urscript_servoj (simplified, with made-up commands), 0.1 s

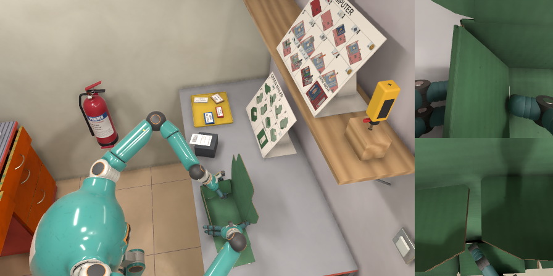R joints 98 46 -57 74 -68 65 37, 603 15 47, -5 71 -71, -100 -6 1, 126, tips 0 -97 130, 12 99 131, -12 104 128. L joints 137 67 -122 109 -116 50 0, 622 219 22, 54 6 -84, 11 -99 0, 40, tips 0 29 130, 12 -28 131, -12 -28 131. Torso joints 358. Base. Camera 489 -701 1404, 5 68 -73, 99 -13 -5
right: servoj([1.7061, 0.8024, -0.9983, 1.2897, -1.1914, 1.1382, 0.6522])
right: rq_move(0)
right: set_thumb([0.000, -0.097, 0.130])
right: set_index([0.012, 0.099, 0.131])
right: set_middle([-0.012, 0.104, 0.128])
left: servoj([2.3906, 1.1750, -2.1289, 1.9080, -2.0250, 0.8673, 0.0025])
left: rq_move(173)
left: set_thumb([0.000, 0.029, 0.130])
left: set_index([0.012, -0.028, 0.131])
left: set_middle([-0.012, -0.028, 0.131])
set_torso([0.358])
set_base([0.000, 0.000, 0.0000])

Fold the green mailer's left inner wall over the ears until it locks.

right: servoj([1.7013, 0.7994, -0.9997, 1.2890, -1.1962, 1.1328, 0.6421])
right: set_thumb([0.000, -0.094, 0.131])
right: set_index([0.012, 0.100, 0.131])
right: set_middle([-0.012, 0.103, 0.128])
left: servoj([2.3863, 1.1734, -2.1291, 1.9034, -2.0270, 0.8645, 0.0020])
left: rq_move(175)
left: set_thumb([0.000, 0.030, 0.130])
left: set_middle([-0.012, -0.027, 0.131])
set_base([0.000, 0.000, 0.0005])
